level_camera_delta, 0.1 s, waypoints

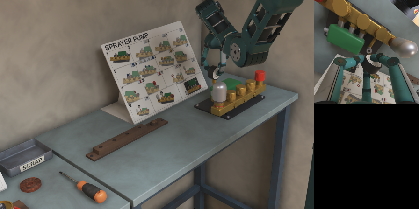R 201 563 1440, -3 100 -2, -70 -3 -71, 19, tips 0 -16 151, 16 9 152, -16 9 151. Base. Camera 707, -1 44 90, 100 3 0

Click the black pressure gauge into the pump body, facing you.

R501526500500500500486t500518490i474486483m526487483 B500500500
